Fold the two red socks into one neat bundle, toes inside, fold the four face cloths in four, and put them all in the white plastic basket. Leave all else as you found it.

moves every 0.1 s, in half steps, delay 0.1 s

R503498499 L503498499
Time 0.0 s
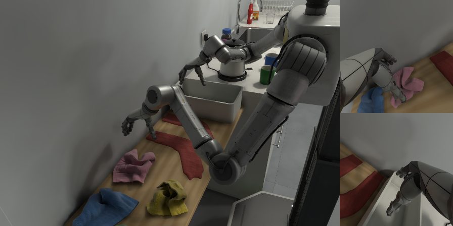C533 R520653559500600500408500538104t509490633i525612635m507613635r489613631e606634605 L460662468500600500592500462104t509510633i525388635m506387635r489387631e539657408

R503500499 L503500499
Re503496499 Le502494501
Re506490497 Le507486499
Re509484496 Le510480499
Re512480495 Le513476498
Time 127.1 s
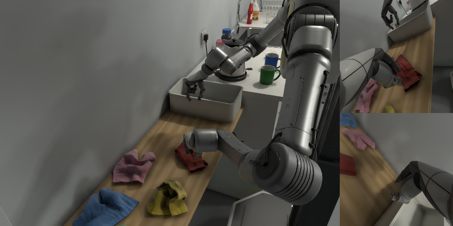C533 R521663537500600500400500503017t515528634i516575636m507547580r489544571e609621598 L514679452496599516525517405013t516464634i525435635m507434635r489434632e553600345

L484476487492492498500t500502500i500498500m500498500r500498500
L481478485492492498500
L482478483492492498500
L478480481492492498500
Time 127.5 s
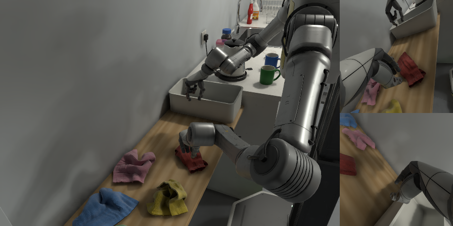C533 R520663537500600500400500503017t515528634i516575636m507547580r489544571e609621598 L509674448497599510530511405017t516466634i525433635m507433635r489432632e551596344

L473480478492492498500t500502500i500498500m500498500r500498500
L471482477494492499500t500503500i500497500r500497500
L471482475494492499500m500498500
L469484474494492499500
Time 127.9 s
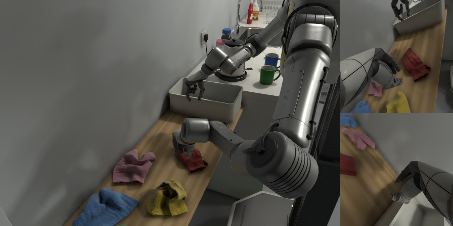C533 R520663537500600500400500503017t515528634i516575636m507547580r489544571e609621598 L503671443498600505536506407022t515468634i525430635m507431635r489430632e548591343

L464486471494492499500t500502500i500499500m500498500r500498500
L462488470496490498500t499503500i500497500m500496500r500496500
L460490469496490498500t500502500i500498500m500498500r500498500
L462492470496492498500t499504500i500496500m500496500r500496500
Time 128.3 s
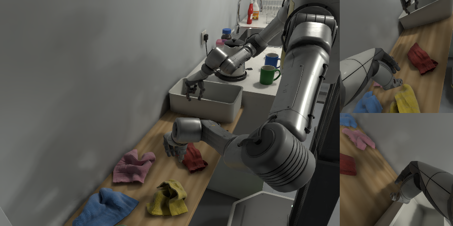C533 R520663537500600500400500503017t515528634i516575636m507547580r489544571e609621598 L495669437499600502542502409027t515471634i525428635m507428635r489427632e545585342

L465494472496492500500t499504500i500496500m500496500
L474496477
L480496482497496501500
hold
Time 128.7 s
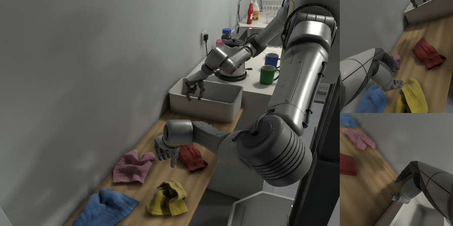C533 R520663536500600500400500503017t515528634i516575636m507547580r489544571e609621598 L488668431500600500546500411034t514475634i525424635m507424635r489424632e543581342

L498498499500498500500
hold
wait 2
Rt499496501i500506501m500500504r500499501 L504498500
Rt497485502i502518502m499502520r500498514
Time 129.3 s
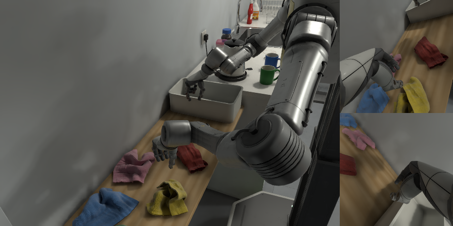C533 R521663537500600500400500503017t515528634i516575636m507547581r489544571e609621598 L488668431500600500547500412035t514475634i525424635m507424635r489424632e543581342

Rt496473501i505529500m498523544r499508540
Rt495470498i504529497m497557548r498548557
Rt496476497i506521497m501555532r499567544
Rm502537510r501558519
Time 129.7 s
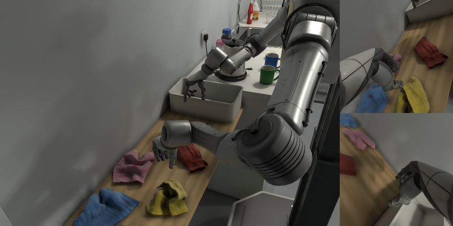C533 R521663537500600500400500503080t510499635i521607636m504583632r488567625e609621598 L488668431500600500547500412035t514475634i525424635m507424635r489424632e543581342

Rm502518501r501524501
Ri501500500m501510500r501511498
hold
R503498499
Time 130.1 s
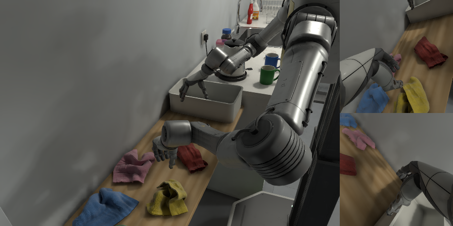C533 R520663537500600500400500503104t509490633i524613634m506610636r489608632e609621598 L488668431500600500547500412035t514475634i525424635m507424635r489424632e543581342

R502500492500498500500m500501500
R499500481
R497500469500496500500
R495502459500494500500
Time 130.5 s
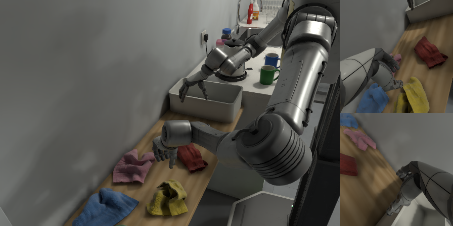C533 R520663534500600500400500502104t509490633i524613635m507613635r489613631e606622596 L488668431500600500547500412035t514475634i525424635m507424635r489424632e543581342

R495506451500492500500
R493506446499490502500
R494506444499490502500
R494508444499490502500e467510468
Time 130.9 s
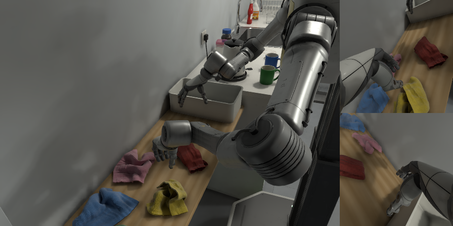C533 R518664523500600500400500496104t509490633i524613635m507613635r489613631e601626590 L488668431500600500547500412035t514475634i525424635m507424635r489424632e543581342

R494510444500490500500e467508468
R493510446500492500500e470508468
R493510446499492502500
R493510446499490502500
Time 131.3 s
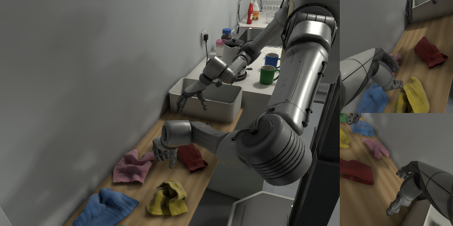C533 R516667511500600500401500490104t509490633i524613635m507613635r489613631e595628583 L488668431500600500547500412035t514475634i525424635m507424635r489424632e543581342

R493512446500490500500
R492512448500490500500
R492514443499488502500
R492514441499488502500
